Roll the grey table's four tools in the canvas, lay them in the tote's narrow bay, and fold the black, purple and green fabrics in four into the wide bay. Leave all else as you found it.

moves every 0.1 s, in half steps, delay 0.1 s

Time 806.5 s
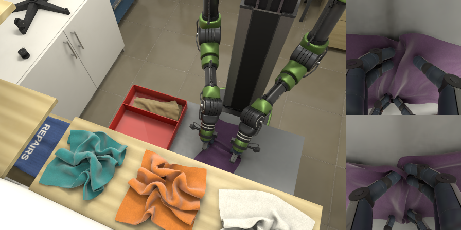C561 R522789373510599496539500592006t500487645i512510645m488512646e525714475 L549788357486599491463486408030t500525646i512478646m488477647e622714438

L499506494515502494500i500485502m500491500
L499508496517502492500i500486502m500492500
L500510500519502493500
L500510502517502494500m500501500
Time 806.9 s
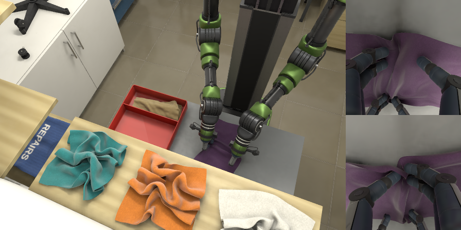C561 R522789373510599496539500592007t500487645i512510645m488512646e525714475 L549788356489599499461495408045t500530646i512469646m488467647e619714434

L501508504513500496500i500492502m500504500
L501508504507500497500t500495499i500501501m500503500
Lt500489498i500511499m500507499
Lt500483496i500517497m500510498
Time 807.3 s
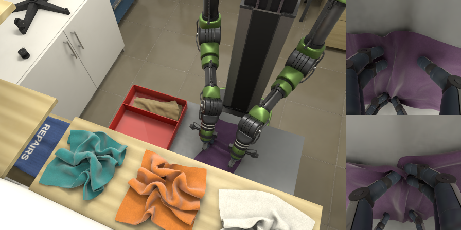C561 R522789373509599496539500592007t500487645i512510645m488512646e525714475 L549788355492599507461503408048t500530645i512462647m488468647e616713431

Lt500485496i500516497m500510498
Lt500492498
Lt500498500i500506500m500503500
L502502500t500502502i500502501m500500501
